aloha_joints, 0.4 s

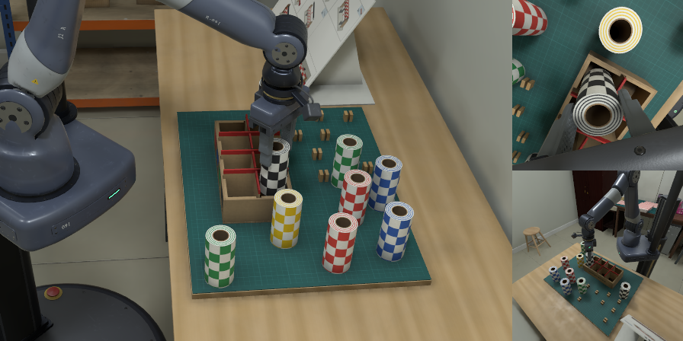R joints -34 30 86 0 64 34, 432 249 1016, 1 0 -100, -1 -100 0, 49. Torso joints 528. Base. Camera 1031 -662 1861, -44 63 -63, 79 61 6
[-0.587, 0.523, 1.500, 0.000, 1.110, 0.601, 0.45, 0.528, 0.000, 0.000, 0.000]

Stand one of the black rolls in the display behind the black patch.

[-0.586, 0.594, 1.552, 0.000, 0.987, 0.599, 0.43, 0.528, 0.000, 0.000, 0.000]
